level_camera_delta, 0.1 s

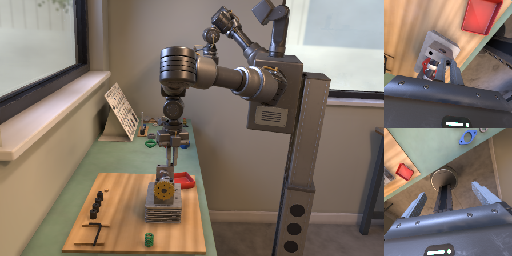R 91 260 1609, 0 100 0, 22 0 98, 110. L -47 498 1144, 0 100 0, 94 0 34, 12. Base. Camera 1533, 2 30 95, 100 -6 0

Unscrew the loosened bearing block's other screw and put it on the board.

R500500500 L500500500500433500488 B500500500
